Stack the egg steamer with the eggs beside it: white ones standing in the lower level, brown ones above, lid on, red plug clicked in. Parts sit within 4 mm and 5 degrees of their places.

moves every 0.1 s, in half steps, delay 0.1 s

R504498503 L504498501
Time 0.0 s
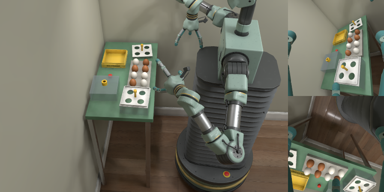C545 R566745605500600500483500401142t500418647i571541647m429541647e560706671 L526726509464521591593517533142t500582647i571459647m429459647e591755420

R504494503 L504494501
R502486500e502488502 L502484502e498484500
R502472500e500474500 L502470502e498470500
R502456500e500458500 L502454502e498454500
R504444503e502448500 L504442501e496444499
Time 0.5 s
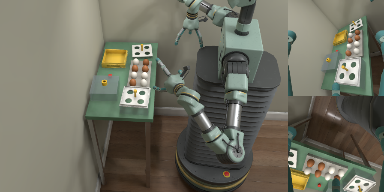C545 R566742605500600500483500401142t500418647i571541647m429541647e560703671 L526723509464521591593517533142t500582647i571459647m429459647e591753420

R504434503e502440500 L504434501e494438497
R504434503e502440500 L504434501e494436497
R502438500e502442500 L504438503e496440497
R502446500e502448502 L504446503e498446500
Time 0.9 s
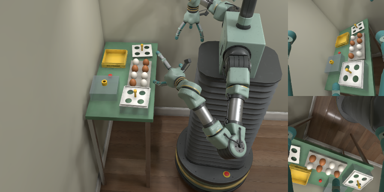C545 R566732605500600500483500401142t500418647i571541647m429541647e560694671 L526713509464521591593517533142t500582647i571459647m429459647e590743420

R502448500e502450502 L504448503e498448500
R504452503e502454502 L502450502e498450500
R504452503e500454502 L502450502e500450500
R504448503e500452502 L504446501e500446500
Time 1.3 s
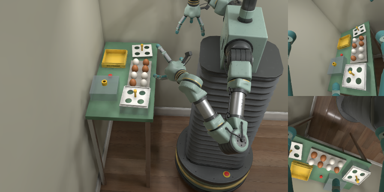C545 R566723605500600500483500401142t500418647i571541647m429541647e560685671 L526704509464521591593517533142t500582647i571459647m429459647e590735420

R504446503e500450502 L504446501e500446500
R504446501e502448502 L504446501e498446500
R504450501e502452502 L504450503e498450500
R502452500e502452502 L504450503e498450500
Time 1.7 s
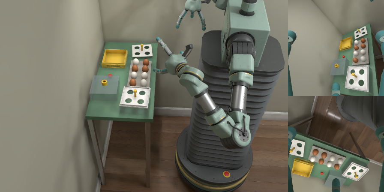C545 R566714605500600500483500401142t500418647i571541647m429541647e560676671 L526696509464521591593517533142t500582647i571459647m429459647e590726420

R502452502e500454502 L504450503e498450500
R502456502e500456502 L504454503e502454502
R504466503e500466502 L504466503e504462503
L504480501e504478503
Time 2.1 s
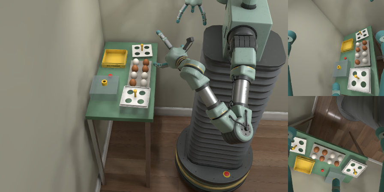C545 R566706605500600500483500401142t500418647i571541647m429541647e560668671 L526687509464521591593517533142t500582647i571459647m429459647e590717420

hold
L502496500
hold
hold
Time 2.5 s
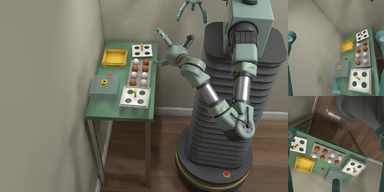C545 R566705605500600500483500401142t500418647i571541647m429541647e559666671 L526685509464521591593517533142t500582647i571459647m429459647e591715421

hold
hold
R504496501 B500501503
B501503513
B502506528
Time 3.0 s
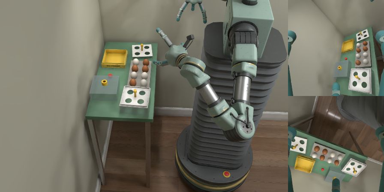C545 R566705605500600500483500401142t500418647i571541647m429541647e559665671 L526685509464521591593517533142t500582647i571459647m429459647e591715420

B502510543
B502513555
B503515564
B504516570
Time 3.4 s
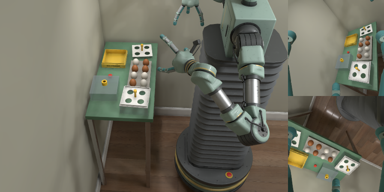C545 R559705594500600500495500400142t500418647i571541647m429541647e545665659 L530685494453521586588517544142t500582647i571459647m429459647e606715413

B504517573
B503517573
B503516570
B503515564
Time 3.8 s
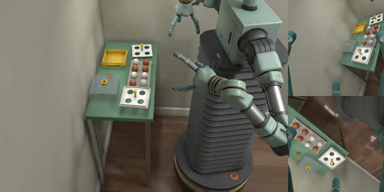C545 R550704571500600500516500401142t500418647i571541647m429541647e522665632 L543685467436521574577517562142t500582647i571459647m429459647e634715405

B503513554
B502510542
B501506528
B500503513
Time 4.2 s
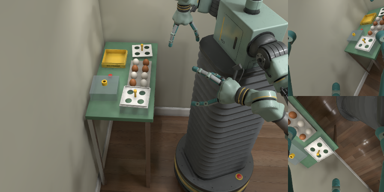C545 R547704553500600500532500405142t500418647i571541647m429541647e509665609 L557685449425521563566517574142t500582647i571459647m429459647e656715403

hold
hold
hold
hold
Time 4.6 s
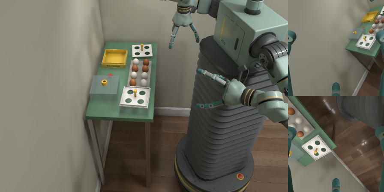C545 R547704551500600500534500406142t500418647i571541647m429541647e508665606 L559685448423521561564517575142t500582647i571459647m429459647e659715403

hold
hold
hold
hold
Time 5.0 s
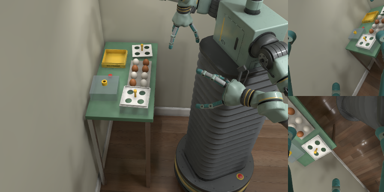C545 R547704551500600500534500406142t500418647i571541647m429541647e507665605 L559685447423521561564517575142t500582647i571459647m429459647e659715403

hold
hold
hold
hold
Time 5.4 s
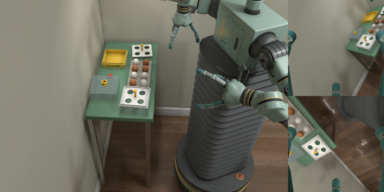C545 R547704551500600500534500406142t500418647i571541647m429541647e507665605 L559685447423521561564517575142t500582647i571459647m429459647e659715403

R490510498489496490500t500507500i494497500m506497500
R472524495477492478500t500512500i490494500m510494500
R442554496457488466500t500511500i490494500m510494500
R415582500442488462500t500509499i491495499m509495499
R398608513432490470500t500506500i491495500m509495500
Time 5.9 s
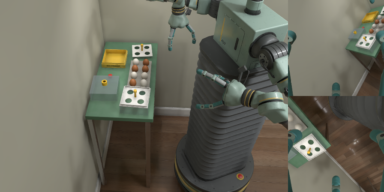C545 R543708549511599489538486408126t500429647i561535647m439535647e510675616 L559685447423521561564517575142t500582647i571459647m429459647e659715403

R397622523430494482500t500505500i490494500m510494500
R409628533434500497500t500505500i490494500m510494500
R425628536438506506500t500507500i490494500m510494500
R442620533445510513500t500508500i490494500m510494500
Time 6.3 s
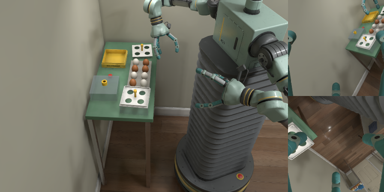C545 R526727551527584453537446424103t500437647i550529647m450529647e527697643 L559685448423521561564517575142t500582647i571459647m429459647e660715403

R455612525449514516500t500508500i490494500m510494500
R465598512448522518500t500508500i490494500m510494500
R473584502449528516500t500509500i490494500m510494500
R477564494447540511500t500509500i490494500m510494500
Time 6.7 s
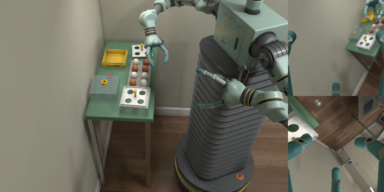C545 R517747554517566427537427442078t500447647i538522647m462522647e544703657 L559685448423521561564517575142t500582647i571459647m429459647e659715403

R475548494446550507500t500511500i495497500m505497500
R466532508449562502500t500512500i496498500m504498500e570548520
R459524530456568497500t500512500e580550520
R452520559465574492500t500507498i488494496m512494496e594550520
